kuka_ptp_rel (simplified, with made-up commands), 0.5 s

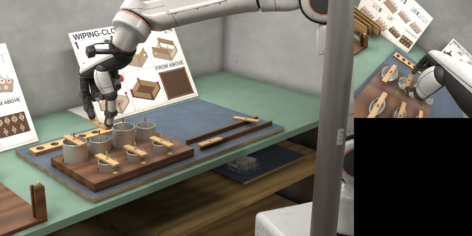R joints -58 9 95 -44 57 36, 441 500 931, 0 0 -100, 93 37 0, 33, tips 21 29 176, 21 104 178, 9 62 92, -15 59 82, -31 59 74. Torso joints 322. Base. Camera -908 773 1413, 89 -32 -34, -34 -94 -1

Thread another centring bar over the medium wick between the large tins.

PTP_REL {A1 -0.24, A2 0.95, A3 2.65, A4 -0.75, A5 -3.59, A6 3.82}
GRIP(18.3)
